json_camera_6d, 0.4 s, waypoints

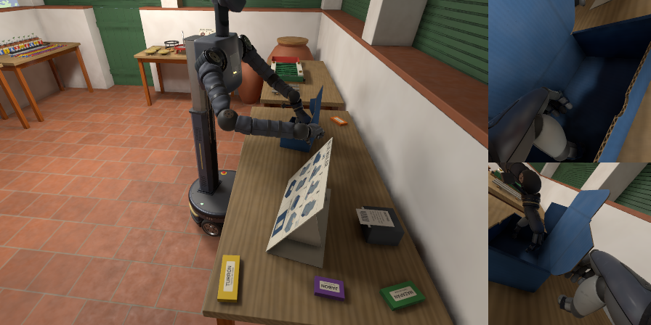R 342 -117 1322, 29 53 80, 55 -77 31, 31, tips 14 24 124, 21 70 125, 4 69 125, -12 70 122, -27 73 109. L 347 -180 1592, 0 82 57, -61 -45 65, 63, tips 15 -7 124, 22 -86 125, 4 -85 125, -13 -86 122, -28 -89 109. Base. Camera 780, 0 -82 -57
{"right": {"position": [0.342, -0.117, 1.322], "rotation": [-0.781, -0.355, 0.513, 0.555, -0.772, 0.311], "gripper": 0.031, "thumb": [0.014, 0.024, 0.124], "index": [0.021, 0.070, 0.125], "middle": [0.004, 0.069, 0.125], "ring": [-0.012, 0.070, 0.122], "little": [-0.027, 0.073, 0.109]}, "left": {"position": [0.347, -0.180, 1.592], "rotation": [-0.795, 0.348, -0.497, -0.606, -0.453, 0.654], "gripper": 0.063, "thumb": [0.015, -0.007, 0.124], "index": [0.022, -0.086, 0.125], "middle": [0.004, -0.085, 0.125], "ring": [-0.013, -0.086, 0.122], "little": [-0.028, -0.089, 0.109]}, "base": [0.000, 0.000, 0.000]}

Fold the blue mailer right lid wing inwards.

{"right": {"position": [0.296, -0.141, 1.348], "rotation": [-0.646, -0.441, 0.623, 0.703, -0.662, 0.260], "gripper": 0.031, "thumb": [0.015, 0.024, 0.124], "index": [0.021, 0.070, 0.126], "middle": [0.004, 0.070, 0.125], "ring": [-0.012, 0.070, 0.122], "little": [-0.027, 0.073, 0.109]}, "left": {"position": [0.347, -0.172, 1.599], "rotation": [-0.794, 0.349, -0.498, -0.608, -0.458, 0.648], "gripper": 0.062, "thumb": [0.016, -0.012, 0.124], "index": [0.022, -0.087, 0.125], "middle": [0.004, -0.090, 0.126], "ring": [-0.013, -0.086, 0.121], "little": [-0.028, -0.089, 0.110]}, "base": [0.000, 0.000, 0.000]}
